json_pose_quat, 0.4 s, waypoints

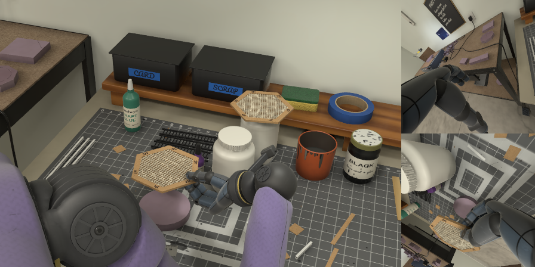R 334 -526 914, 87 50 3, 2 2 -100, 0, tips 17 32 105, 26 47 106, 7 47 106. L 509 -6 1053, 0 0 -100, -100 0 0, 83, tips 17 11 104, 26 -92 107, 7 -92 107. Camera -373 -161 1598, 72 -38 -58, -46 -89 2
{"right": {"position": [0.334, -0.526, 0.914], "rotation": [0.621, -0.603, 0.350, -0.358], "gripper": 0.000, "thumb": [0.017, 0.032, 0.105], "index": [0.026, 0.047, 0.106], "middle": [0.007, 0.047, 0.106]}, "left": {"position": [0.509, -0.006, 1.053], "rotation": [0.000, -0.707, 0.707, 0.002], "gripper": 0.083, "thumb": [0.017, 0.011, 0.104], "index": [0.026, -0.092, 0.107], "middle": [0.007, -0.092, 0.107]}}

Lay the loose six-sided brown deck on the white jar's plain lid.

{"right": {"position": [0.340, -0.579, 0.951], "rotation": [0.620, -0.603, 0.350, -0.361], "thumb": [0.019, 0.050, 0.097], "index": [0.026, 0.034, 0.100], "middle": [0.007, 0.040, 0.103]}, "left": {"rotation": [0.000, -0.707, 0.707, 0.001]}}
